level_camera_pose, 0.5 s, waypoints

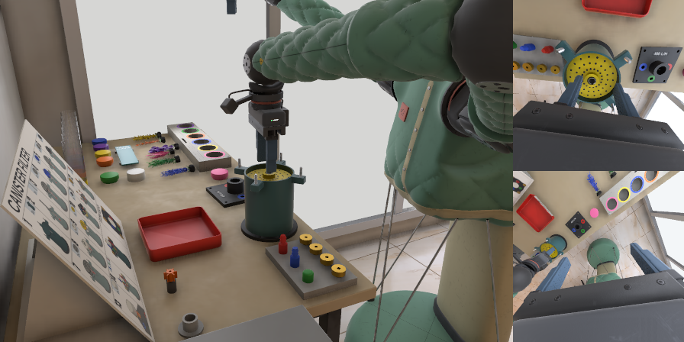R -63 22 1178, 0 100 0, -2 0 100, 110. L 18 324 873, 0 100 2, -28 -2 96, 57. Base. Camera 481, 0 37 93, 100 1 0
R484505544500600500498500600110 L505581468500600502472498596057 B500500500

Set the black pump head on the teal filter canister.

R484506545 L491579499500600501472500596060
